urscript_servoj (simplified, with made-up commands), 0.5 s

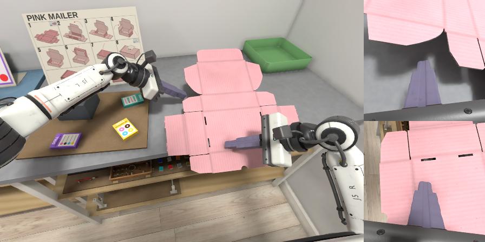R joints -5 26 11 131 -121 89 -62, 410 -208 813, 44 53 -73, 90 -26 36, 0. L joints 73 13 -77 55 -70 50 -60, 629 -86 857, 17 -77 -62, -99 -13 -11, 0. Torso joints 292. Base. Head -9 49. Camera 147 -11 1259, 65 -10 -75, -15 -99 0
right: servoj([-0.0907, 0.4554, 0.1971, 2.2831, -2.1124, 1.5576, -1.0825])
right: rq_move(255)
left: servoj([1.2814, 0.2281, -1.3446, 0.9625, -1.2260, 0.8645, -1.0488])
left: rq_move(255)
set_torso([0.292])
set_base([0.000, 0.000, 0.0000])
set_head([-0.1494, 0.8500])

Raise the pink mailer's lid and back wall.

right: servoj([-0.0894, 0.4554, 0.1923, 2.2771, -2.1165, 1.5568, -1.0841])
left: servoj([1.1750, 0.0677, -1.2494, 0.8028, -1.1721, 0.7175, -1.2003])
